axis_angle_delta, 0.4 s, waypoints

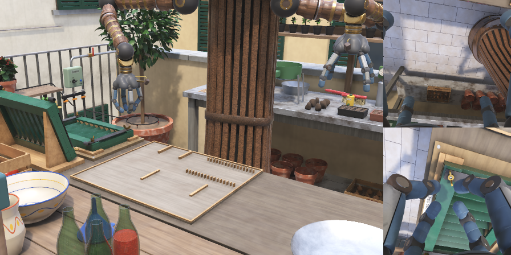R 327 -448 170, 0 0 -100, 72 -69 0, 36, tips 0 -28 178, 28 0 179, 0 28 179, -28 0 178. L 396 549 404, 0 0 -100, 63 -77 0, 195, tips 0 110 179, 110 0 179, 0 -110 179, -110 0 179. Base. Camera 2085 582 728, -89 -35 -31, -37 93 1

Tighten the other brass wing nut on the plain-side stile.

right position: -2.8 0.7 5.6; rotation: -0.92 0.36 0.16 0.1; gripper: 3.6; thumb: 0.0 0.0 -0.1; index: 0.0 0.0 0.0; middle: -0.1 0.0 0.0; ring: 0.0 0.0 0.0
left position: -0.1 0.0 0.0; rotation: -0.68 -0.73 -0.07 0.1
base: 0.0 0.0 0.0
